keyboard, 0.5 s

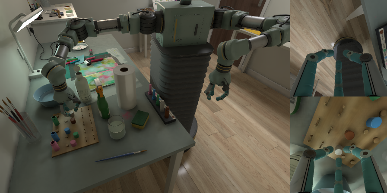R -391 602 601, 0 100 0, -89 0 -45, 31, tips 0 -24 146, 20 11 146, -21 12 147. L 336 510 611, 0 100 1, -91 0 -41, 28, tips 0 22 147, 19 -11 147, -19 -11 146. Base. Camera 648, 0 64 77, 100 0 0

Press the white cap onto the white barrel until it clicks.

R> f11 x1 thumb 0 1 0 index -2 -1 0 middle 2 0 1
